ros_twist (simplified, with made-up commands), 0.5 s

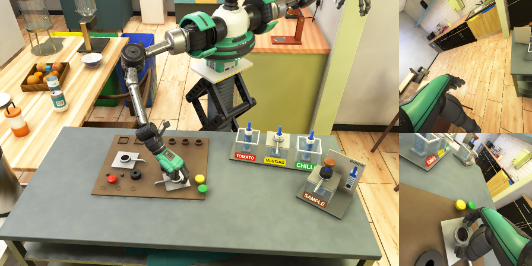R 342 -589 36, 0 -1 -100, 93 36 -1, 57, tips 15 11 124, 24 83 126, 6 82 125, -10 41 66, -22 39 59. L 381 399 464, 0 0 -100, -100 0 0, 96, tips 15 12 123, 21 -106 124, 4 -106 125, -13 -107 122, -28 -104 102. Base. Camera 1083 -1080 985, -59 49 -64, 65 76 -1

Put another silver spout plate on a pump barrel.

right_twist: {linear: {x: -0.001, y: 0.000, z: -0.006}, angular: {x: 0.00, y: 0.00, z: 0.00}}
right_gripper: {position: 0.041}
right_thumb: {thumb_x: 0.000, thumb_y: 0.010, thumb_z: 0.000}
right_index: {index_x: 0.000, index_y: -0.010, index_z: 0.000}
right_middle: {middle_x: 0.000, middle_y: -0.014, middle_z: 0.000}
right_ring: {ring_x: 0.000, ring_y: 0.000, ring_z: 0.000}
right_little: {little_x: 0.000, little_y: 0.000, little_z: 0.000}
left_twist: {linear: {x: 0.000, y: 0.000, z: 0.000}, angular: {x: 0.00, y: 0.00, z: 0.00}}
left_gripper: {position: 0.096}
left_thumb: {thumb_x: 0.000, thumb_y: 0.000, thumb_z: 0.000}
left_index: {index_x: 0.000, index_y: 0.000, index_z: 0.000}
left_middle: {middle_x: 0.000, middle_y: 0.000, middle_z: 0.000}
left_ring: {ring_x: 0.000, ring_y: 0.000, ring_z: 0.000}
left_little: {little_x: 0.000, little_y: 0.000, little_z: 0.000}
cmd_vel: {linear: {x: 0.000, y: 0.000}, angular: {z: 0.000}}
